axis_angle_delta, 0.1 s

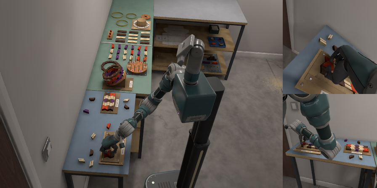R 485 18 41, -1 7 -100, 98 -21 -2, 7, tips 18 31 107, 18 60 108, 6 45 63, -10 42 56, -22 41 51. Base. Camera 570 1023 1433, -18 -72 -67, -98 20 5

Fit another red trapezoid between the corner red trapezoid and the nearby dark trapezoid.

position: -0.1 0.0 -0.5; gripper: 0.0; thumb: 0.0 0.5 -0.3; index: 0.1 -0.7 -0.4; middle: 0.0 0.0 0.0; ring: -0.1 -0.1 0.1; little: 0.1 -0.1 0.1
base: 0.0 0.0 0.0
